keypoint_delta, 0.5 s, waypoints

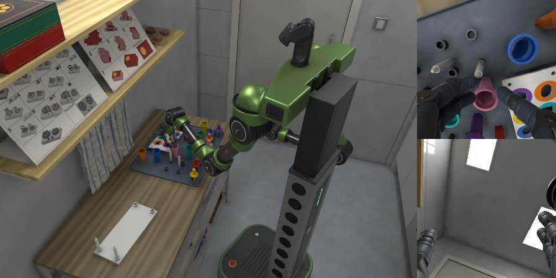R 267 888 1488, -15 -98 13, 76 -20 -62, 126, tips 0 -75 146, 12 74 147, -12 74 147. L -207 1219 1459, 1 100 -1, -76 1 65, 26, tips 0 22 146, 12 -21 146, -12 -21 147. Base. Camera 2122, 1 63 78, 100 -1 0

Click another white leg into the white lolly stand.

R500500500500500500500500500t500500500i500500500m500500500 L503499482489499496510500511t500500500i500500500m500500499 B500500500
